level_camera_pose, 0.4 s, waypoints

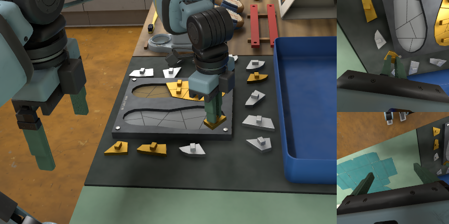R -180 395 500, 0 100 0, 23 0 97, 110. L 48 612 802, 1 100 0, 56 -1 83, 11. Base. Camera 695, -5 60 80, 100 9 0
R455599375500600500523500597110 L512653450501600500556499583011 B500500500

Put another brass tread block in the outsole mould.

L496653468500600501486499599000
